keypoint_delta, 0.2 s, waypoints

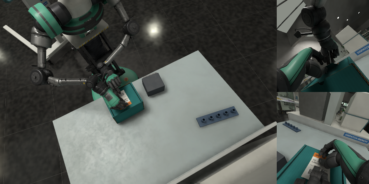R -170 953 399, 45 89 7, 48 -17 -86, 6, tips 15 36 124, 24 57 125, 6 57 125, -10 40 66, -21 39 60. L -209 938 459, 51 43 -75, -24 90 36, 15, tips 15 -31 124, 24 -61 126, 6 -60 125, -10 -41 60, -21 -39 55. Base. Camera 1099, -8 89 44, 100 9 0

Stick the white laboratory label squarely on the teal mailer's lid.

R501505499496501506500500498t500500501i500500500m501504503r500500500l500500499 L500500499499505502502497499t500503499i500499500m500500500r500500502l501501502 B501500500
